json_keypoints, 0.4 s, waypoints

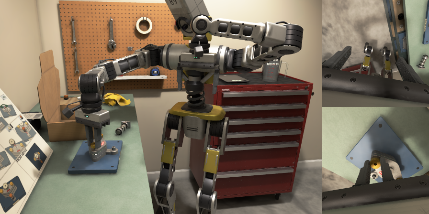R 589 -198 85, 0 0 -100, -13 -99 0, 23. L 402 103 267, 0 0 -100, 0 -100 0, 110. Base. Camera 1230 305 472, -88 -36 -31, -38 93 1
{"right": {"points": [589.1, -197.8, 204.6, 592.1, -176.3, 84.6, 586.4, -219.4, 84.6]}, "left": {"points": [401.5, 102.8, 386.9, 401.7, 37.8, 266.9, 401.5, 167.8, 266.9]}, "base": [0.0, 0.0, 0.000]}

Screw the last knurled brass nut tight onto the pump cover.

{"right": {"points": [589.2, -197.8, 197.5, 591.7, -179.3, 77.5, 586.8, -216.5, 77.5]}}
